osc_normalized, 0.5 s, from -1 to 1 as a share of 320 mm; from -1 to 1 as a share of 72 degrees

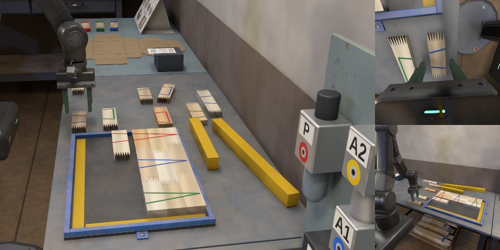R 367 16 57, 0 0 -100, -100 -1 0, 57. Base. Camera 447 -1388 619, 17 90 -41, 98 -17 2

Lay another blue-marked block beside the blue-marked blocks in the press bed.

[0.002, 0.002, -0.107, -0.001, -0.001, 0.000, 0.69, 0.000, 0.000, 0.000]
